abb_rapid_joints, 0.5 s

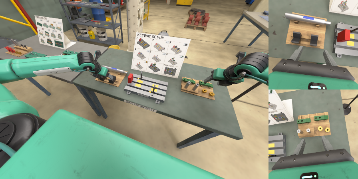R joints 101 55 -101 111 -109 69 57, 639 -262 172, 47 3 -88, 7 -100 0, 60. L joints 92 83 -99 129 -117 65 52, 508 388 114, 47 -1 -88, -2 -100 0, 75. Torso joints 640. Base. Camera 126 28 566, 59 23 -78, 36 -93 0
T_ROB_R: MoveAbsJ [100.5,54.5,-100.6,111.3,-108.6,69.3,56.9], vmax, fine, tool0;
T_ROB_R: g_MoveTo 59.6;
T_ROB_L: MoveAbsJ [91.8,82.6,-99.5,129.4,-117.0,65.2,52.0], vmax, fine, tool0;
T_ROB_L: g_MoveTo 75.5;
Set_torso [640.2];
Set_base [0.0,0.0,0.0];

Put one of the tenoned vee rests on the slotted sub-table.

T_ROB_R: MoveAbsJ [100.5,54.5,-100.6,111.2,-108.6,69.3,56.9], vmax, fine, tool0;
T_ROB_L: MoveAbsJ [90.4,81.2,-100.0,128.5,-118.9,64.2,53.7], vmax, fine, tool0;
T_ROB_L: g_MoveTo 55.5;
